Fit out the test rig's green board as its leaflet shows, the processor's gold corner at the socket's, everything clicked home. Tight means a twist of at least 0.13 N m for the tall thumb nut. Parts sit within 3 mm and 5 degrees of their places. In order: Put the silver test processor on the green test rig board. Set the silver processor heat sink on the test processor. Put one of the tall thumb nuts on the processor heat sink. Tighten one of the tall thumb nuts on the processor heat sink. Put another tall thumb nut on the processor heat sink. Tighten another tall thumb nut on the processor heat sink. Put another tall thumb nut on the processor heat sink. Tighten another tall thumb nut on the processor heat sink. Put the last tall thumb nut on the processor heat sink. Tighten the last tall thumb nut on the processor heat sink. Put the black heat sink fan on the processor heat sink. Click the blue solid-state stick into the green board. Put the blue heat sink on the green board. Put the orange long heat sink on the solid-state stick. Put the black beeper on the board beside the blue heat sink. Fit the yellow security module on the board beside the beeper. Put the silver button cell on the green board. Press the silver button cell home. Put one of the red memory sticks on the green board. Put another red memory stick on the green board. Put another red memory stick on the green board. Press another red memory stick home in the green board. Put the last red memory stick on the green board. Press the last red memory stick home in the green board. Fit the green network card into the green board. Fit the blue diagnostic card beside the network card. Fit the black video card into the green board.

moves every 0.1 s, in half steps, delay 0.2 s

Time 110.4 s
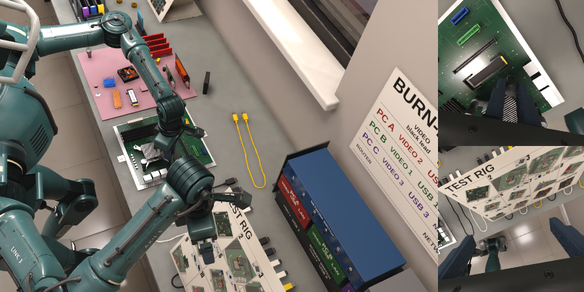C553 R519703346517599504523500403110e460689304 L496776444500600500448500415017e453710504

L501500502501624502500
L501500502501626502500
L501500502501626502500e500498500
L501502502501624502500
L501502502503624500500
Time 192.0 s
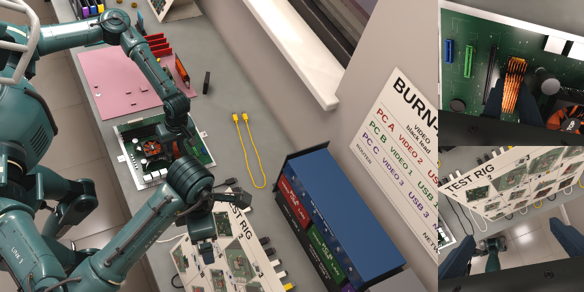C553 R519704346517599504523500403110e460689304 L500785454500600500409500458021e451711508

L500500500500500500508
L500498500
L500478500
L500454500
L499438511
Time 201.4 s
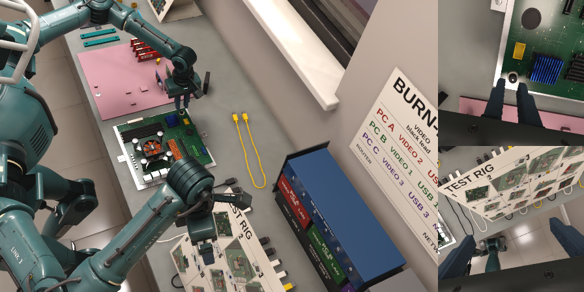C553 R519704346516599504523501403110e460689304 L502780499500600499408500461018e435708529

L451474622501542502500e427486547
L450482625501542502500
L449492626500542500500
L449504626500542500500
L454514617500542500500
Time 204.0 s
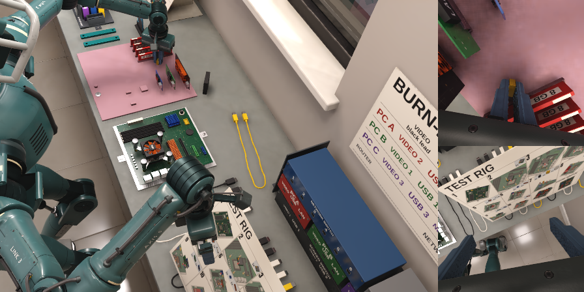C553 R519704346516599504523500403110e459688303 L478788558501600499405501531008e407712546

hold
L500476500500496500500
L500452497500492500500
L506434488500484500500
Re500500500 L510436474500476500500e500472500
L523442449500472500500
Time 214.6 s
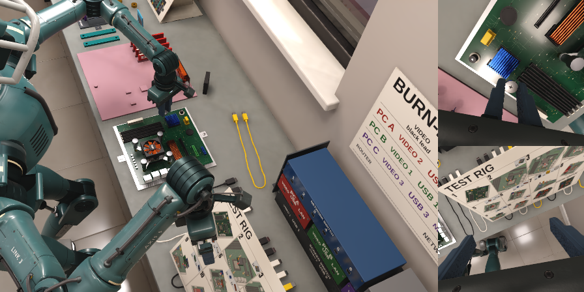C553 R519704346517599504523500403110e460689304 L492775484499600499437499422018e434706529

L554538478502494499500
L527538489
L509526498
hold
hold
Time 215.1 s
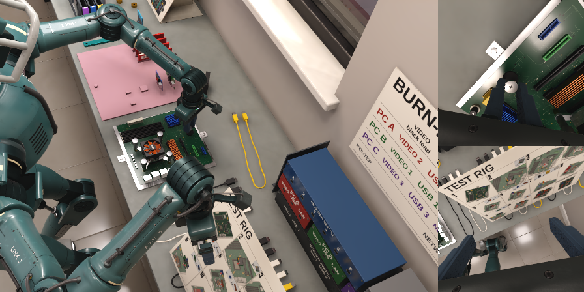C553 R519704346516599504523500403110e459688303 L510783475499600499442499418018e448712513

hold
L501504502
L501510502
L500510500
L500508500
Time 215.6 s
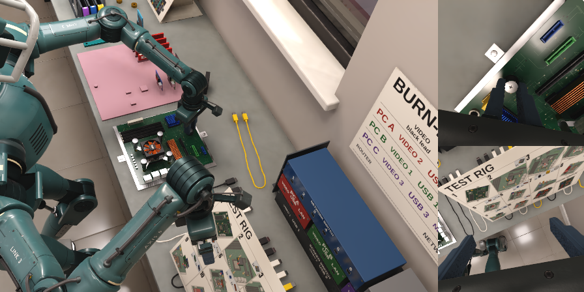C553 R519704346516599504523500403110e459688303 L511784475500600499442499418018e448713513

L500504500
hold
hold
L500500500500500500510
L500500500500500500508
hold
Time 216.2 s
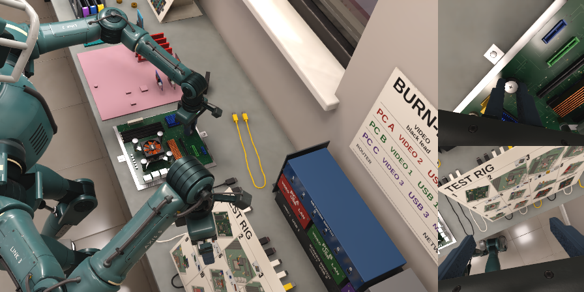C553 R519704346517599504523500403110e460688303 L511786475500600499442499418018e448714513

hold
L500496500
L500490500
L506488508
L514494522
L516504523
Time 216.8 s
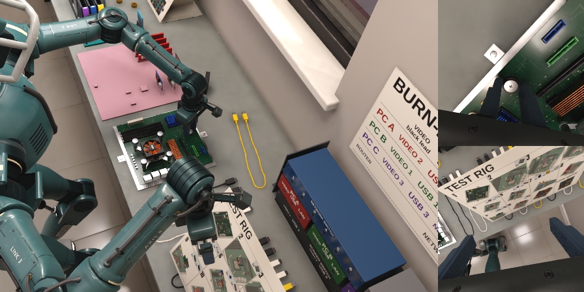C553 R519704346516599504523500403110e460688303 L511785475500600499442499418026e448713513

L508514514
L501520504
L496524501501500502500
L496528501
L497528502
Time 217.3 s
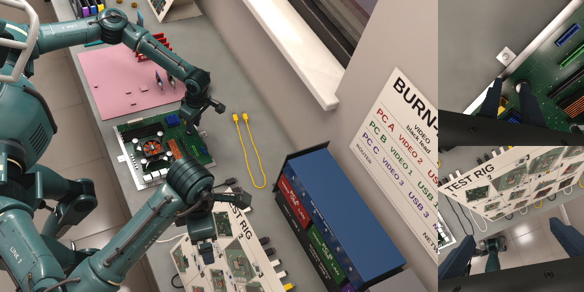C553 R519704346517599504523500403110e460688303 L513785479500600499442499418026e448714513

hold
L497528502501500502500
hold
hold
L498512501
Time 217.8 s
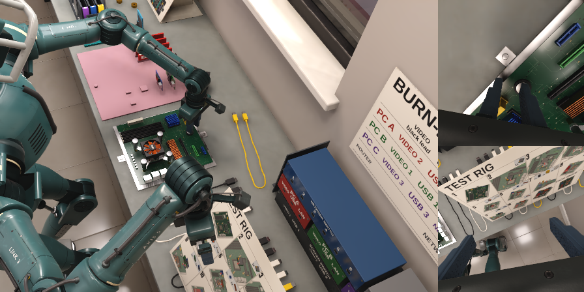C553 R519704346517599504523500403110e459688303 L513786479499600498442498418026e448715512

L500498500502498499500
L498478507502494499500e497482510
L494460518500488497500e489468521
L480450543502478499500
L468452573502468499492
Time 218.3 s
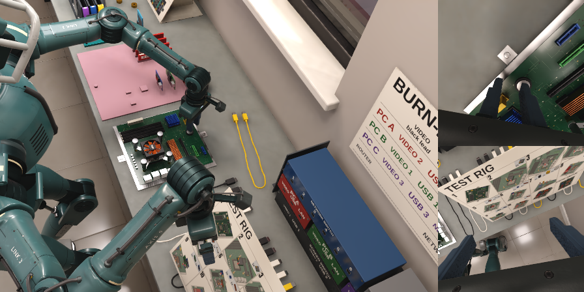C553 R519704346516599504523500403110e460689304 L513783480499600499444498417026e448713513

L457462597500462500500
L450470612500460500500
L447478617500460500500e428486567
L445484619498462501500e425486561
L445488619498462501500e425492553
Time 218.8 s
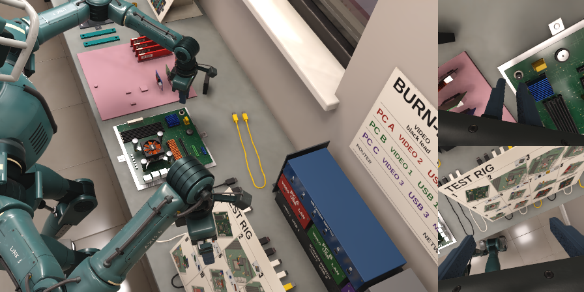C553 R519704346516599504523500403110e459688303 L503772502501600499472499404018e436707528

L447492620501462502500e430496544
L445498621501462502500e431502538
L445502621501462502500e433500532
L447506620500460500500
L448508616500462500500
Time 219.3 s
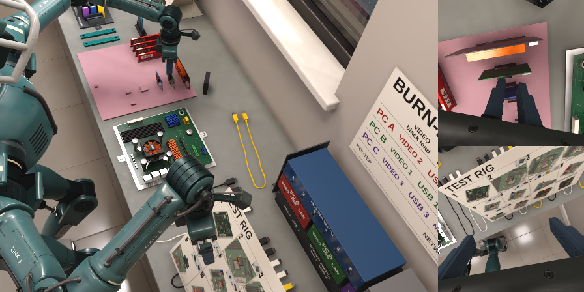C553 R519704346516599504523500403110e460689304 L489770534501600499507499400018e416705542

L452512608500462500500
L457516594501466502500
L470522566501476502500
L482522539502488499500
L492516516
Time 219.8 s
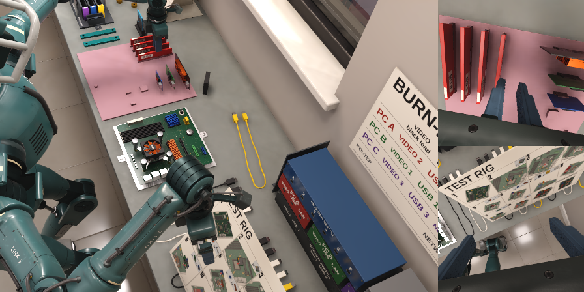C553 R519704346517599504523500403110e460689304 L476773561501600499539498408018e404707547

hold
hold
L500500500
L500502500
L500516500
L502532499
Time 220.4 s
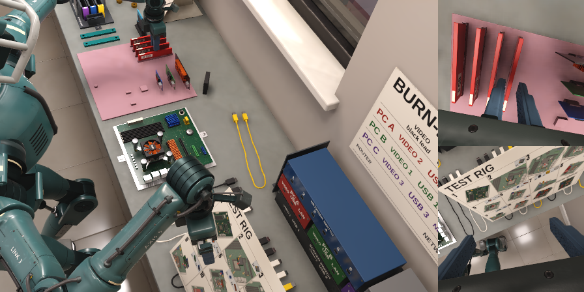C553 R519704346516599504523500403110e460689304 L475776565501600499541499409018e402708547

L502538499
L500532500500498500500e512504499
L500518500
L500504500500500500500
hold
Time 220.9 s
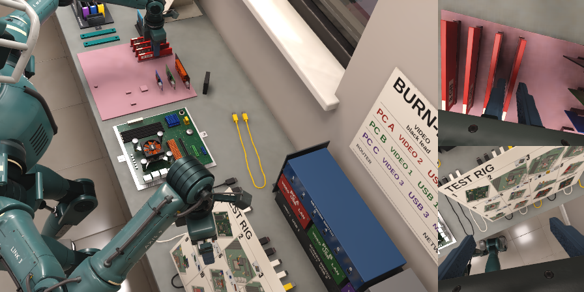C553 R519704346516599504523500403110e460689304 L475783564501600499542499409018e404710547

L500500500500500500482
L500500500
hold
hold
hold
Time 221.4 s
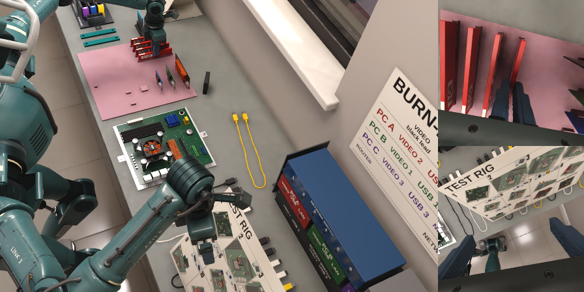C553 R519704346516599504523500403110e460689304 L475783564501600499542499409006e404710547

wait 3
L500478497
L499456493
L502444476
L500446454
L501452423
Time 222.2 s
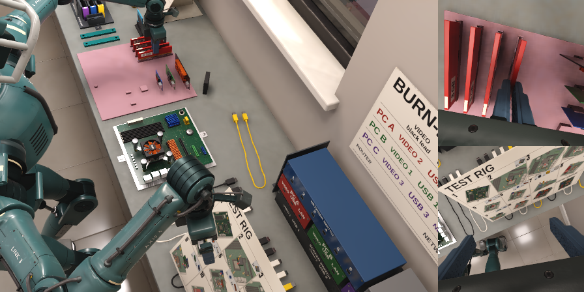C553 R519704346516599504523500403110e460689304 L475779564501600499542499409005e403708547

L500462399
L499474382e497486500
L500484376e510486497
L500492373e521488494
L499498372
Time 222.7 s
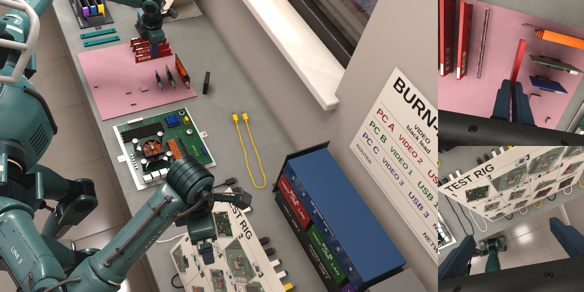C553 R519704346516599504523500403110e460689304 L475768543501600500542499409005e400705548

L497502373
L499506372
L500510373
L500514373e566498471
L500518376498500501500e575498462
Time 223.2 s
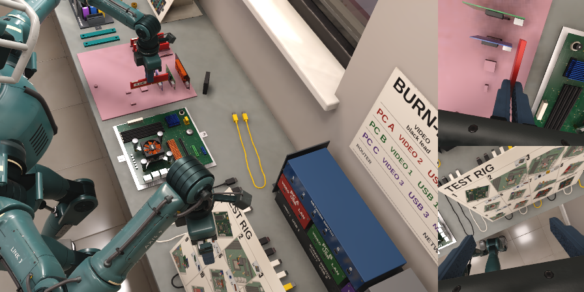C553 R519704346516599504523500403110e460689304 L474767510501600500542500409005e408703545

L498522377e577500455
L498524387
L499526404
L500528434
L499528463
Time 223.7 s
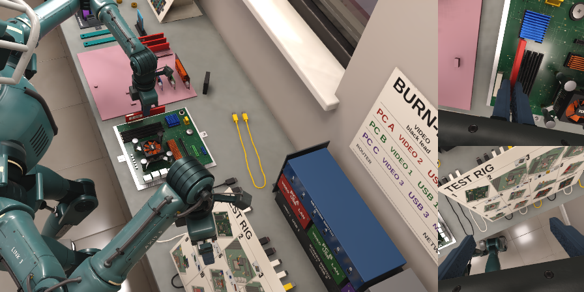C553 R519704346516599504523500403110e460689304 L474773478500600500542500409005e427704535

L499518483
hold
hold
hold
L500504500500502500500
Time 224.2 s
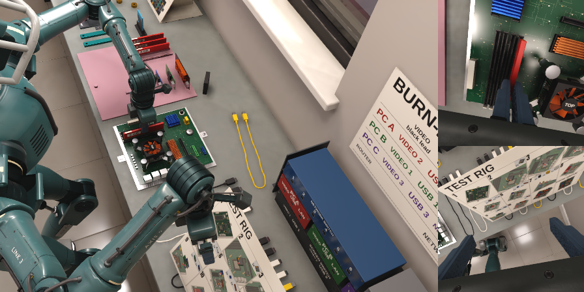C553 R519704346517599504523500403110e460689304 L474778468500600499542500409005e434707530

L500508500
L500514500
L500516500
L500512500
hold
hold
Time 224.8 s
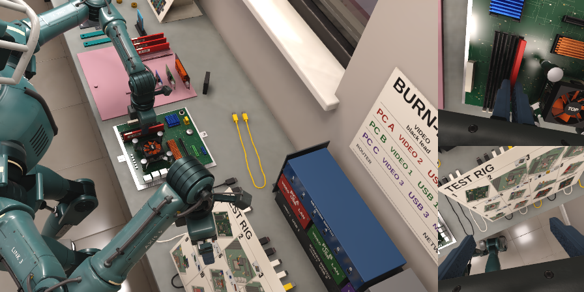C553 R519704346517599504523500403110e460689304 L474780468500600500541500409005e434708530

L498508501
L498514501
L497522502500500503500
L495528504501500504500
hold
hold
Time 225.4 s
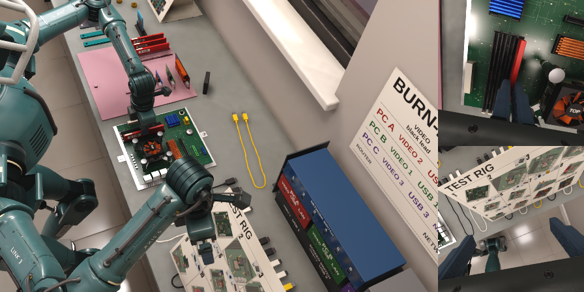C553 R519704346517599504523500403110e460689304 L474781468500600499541499409005e434708530

hold
L497520502
L497512502501500502500
L498504501
L500496500500500500500
L500494500
hold
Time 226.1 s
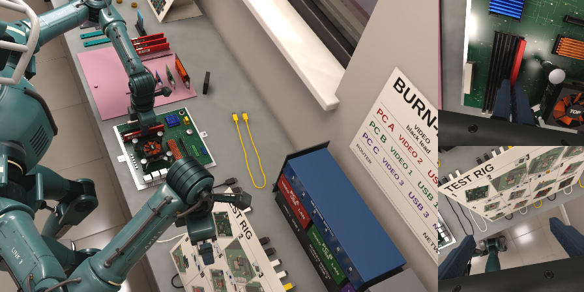C553 R519704346516599504523500403110e460689304 L474781468500600500541500409005e434709530

hold
L500500500
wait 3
L500500500500500500510
L500500500500500500507
hold
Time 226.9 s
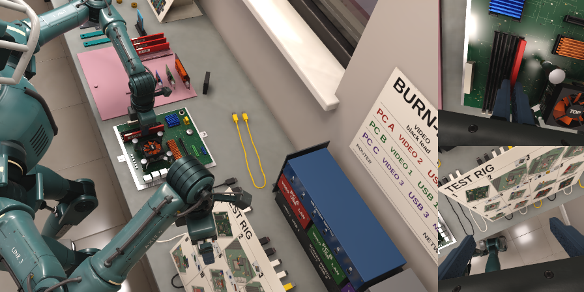C553 R519704346517599504523500403110e460689304 L474781468500600500541500409005e434709530

hold
L498494501
L499476506
L500464520
L501466547
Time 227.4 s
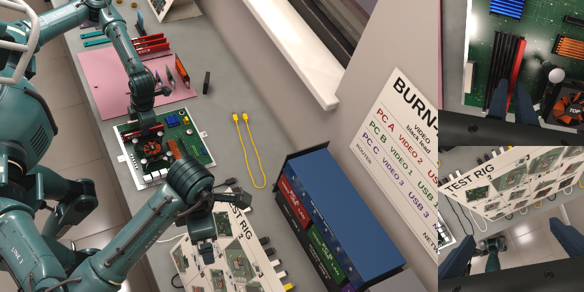C553 R519704346516599504523500403110e460689304 L474780468500600500541500409012e434708530

L499474577500500500506
L498480605
L498484621
L495488628e419492543
L497492629
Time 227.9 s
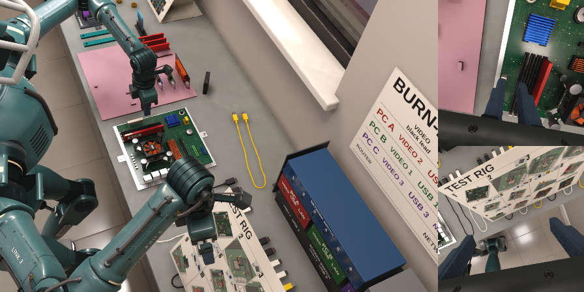C553 R519704346516599504523500403110e460689304 L474772487500600499541499409018e423705538

L497494629
L497496629
L497500629
L497500629e460498511
L497500629
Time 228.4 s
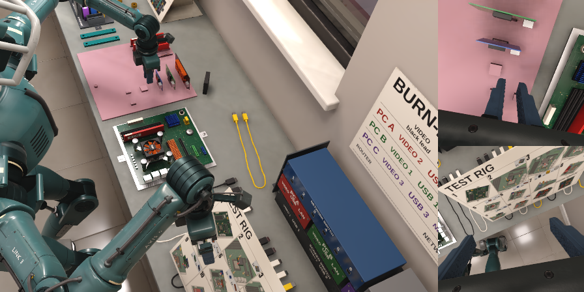C553 R519704346517599504523500403110e460690304 L473770520500600499541499409018e404706546

L498502628
L497508629
L497510624
L498514611
L499516590
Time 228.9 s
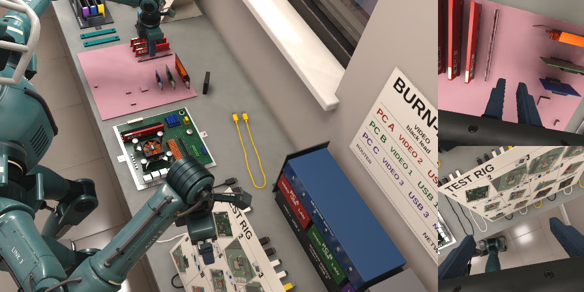C553 R519704346517599504523500403110e460689304 L472771554501600499541499409018e398707548

L498520560
L500520533
L503512513e507498499
hold
hold
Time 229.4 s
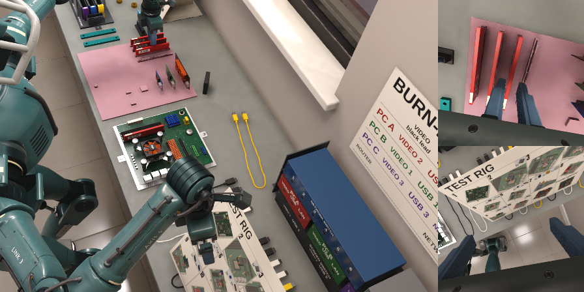C553 R519704346517599504523500403110e460689304 L472776571501600499541499409018e401709548

hold
L500516500
L500532500
L500538497
L500532497
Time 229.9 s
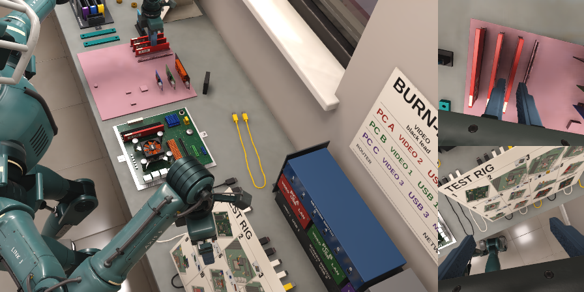C553 R519704346517599504523500403110e460689304 L472778571501600499541499409018e402709547

L500518500
L500508500
hold
L500500500500500500482
hold
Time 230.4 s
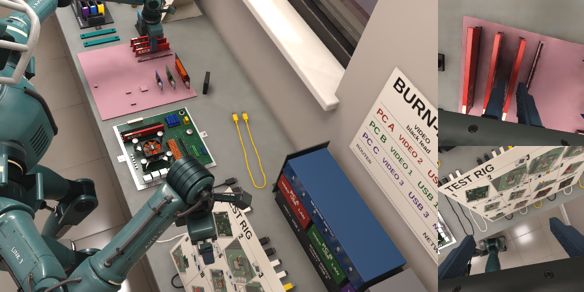C553 R519704346517599504523500403110e460689304 L472783571501600499541499409018e403711547

hold
hold
hold
hold
L500478497
L501454492
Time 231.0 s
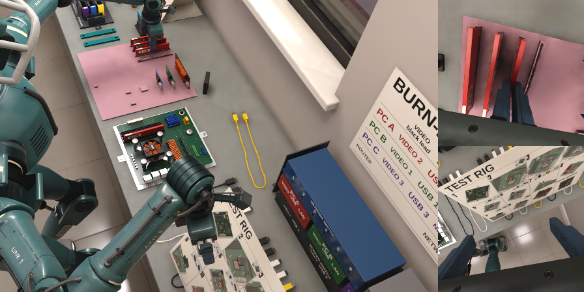C553 R519704346516599504523500403110e460689304 L472783571501600499541499409005e403711547

L500442474
L500446454
L501454423e480478503
L502462395
L499474379
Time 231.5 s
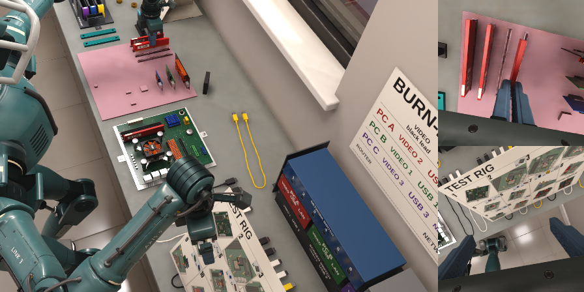C553 R519704346516599504523500403110e460689304 L472772564501600500541499409005e399708548

L500484373
L499492372
L500498370e524494494
L500504370e534490491
L500508370e546492487
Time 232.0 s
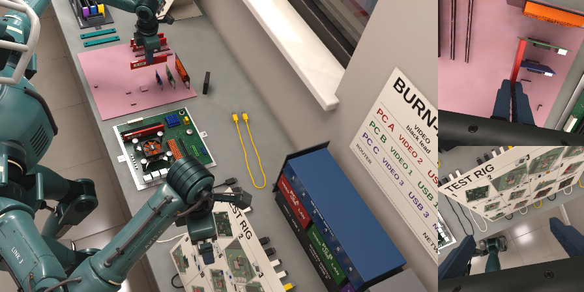C553 R519704346516599504523500403110e460689304 L472767533501600500541500409005e398705548

L500512370e553496484
L500514370e566500477
L500518373e571500470
L500522376
L498524387
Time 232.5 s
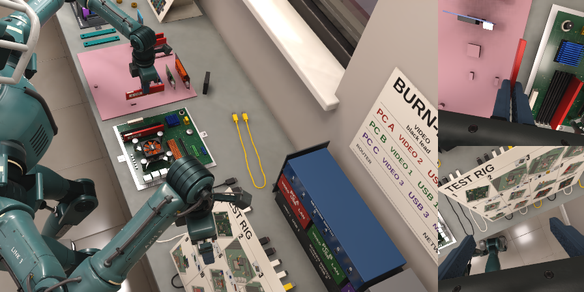C553 R519704346517599504523500403110e460689304 L472769499500600500541500409005e410704544

L499526402
L500528432
L501526459
L499516483
hold
